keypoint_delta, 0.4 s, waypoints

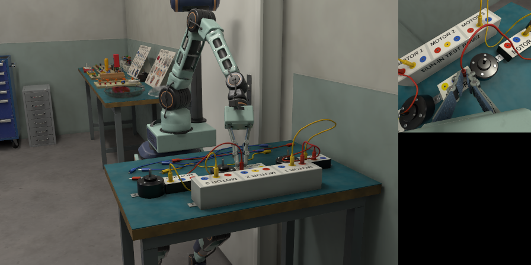R 124 450 1310, -1 78 -63, -100 0 1, 11. Base. Camera 1333, -1 26 97, 100 2 0

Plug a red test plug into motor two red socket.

R500498500515500500485500500 B500500500
